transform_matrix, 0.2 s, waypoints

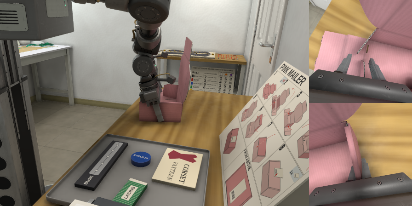R 491 -72 18, 33 -2 -94, -7 -100 0, 9. L 502 192 51, 43 -3 -90, -6 -100 1, 52. Base. Camera 431 -897 383, 4 94 -35, 100 -3 3
right matrix: 0.942 -0.065 0.328 0.491 -0.061 -0.998 -0.023 -0.072 0.329 0.002 -0.944 0.018; gripper: 0.009
left matrix: 0.903 -0.063 0.426 0.502 -0.055 -0.998 -0.032 0.192 0.427 0.005 -0.904 0.051; gripper: 0.052
base: 0.000 0.000 0.000

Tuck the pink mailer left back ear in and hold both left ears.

right matrix: 0.925 -0.071 0.374 0.495 -0.064 -0.997 -0.030 -0.073 0.375 0.004 -0.927 0.009; gripper: 0.007
left matrix: 0.903 -0.063 0.426 0.525 -0.055 -0.998 -0.032 0.189 0.427 0.006 -0.904 0.047; gripper: 0.046
base: 0.000 0.000 0.001
